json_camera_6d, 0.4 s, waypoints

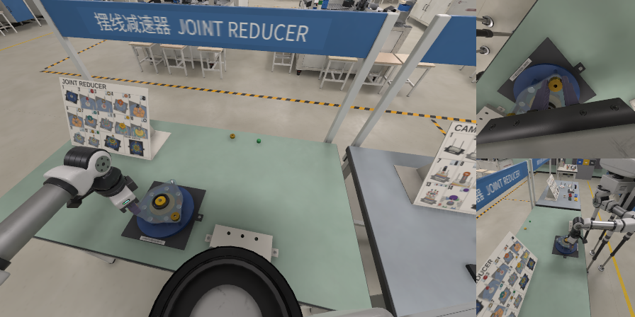R -330 154 575, 1 66 75, -76 -49 43, 25. Base. Head -9 49. Camera 1417, 0 -66 -75
{"arm": {"position": [-0.330, 0.154, 0.575], "rotation": [-0.650, 0.576, -0.496, -0.760, -0.488, 0.430], "gripper": 0.025}, "base": [0.000, 0.000, 0.000], "head": [-0.149, 0.849]}

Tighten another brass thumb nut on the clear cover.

{"arm": {"position": [-0.331, 0.156, 0.573], "rotation": [-0.998, -0.045, 0.039, 0.060, -0.752, 0.656], "gripper": 0.000}, "base": [0.000, 0.000, 0.000], "head": [-0.149, 0.849]}
